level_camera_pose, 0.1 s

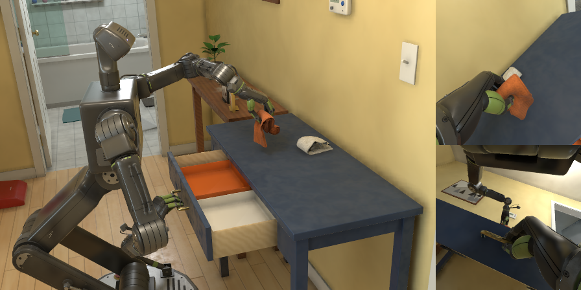R -195 847 1568, 75 10 65, 8 -99 6, 0, tips 16 41 124, 22 56 127, 4 48 123, -13 47 121, -28 50 110. L 127 617 1736, 13 99 0, -99 13 -4, 12, tips 19 -47 120, 20 -75 125, 4 -72 125, -12 -68 122, -27 -70 110. Base. Camera 896, -2 38 93, 100 5 0
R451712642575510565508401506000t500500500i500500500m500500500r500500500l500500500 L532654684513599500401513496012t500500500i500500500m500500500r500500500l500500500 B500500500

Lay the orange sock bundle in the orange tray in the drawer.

R450712641575510565508401506000t506541474i496466482m500496498l501498499 L527655684513599499401513505000t502472482i500524493m501511496r500504499
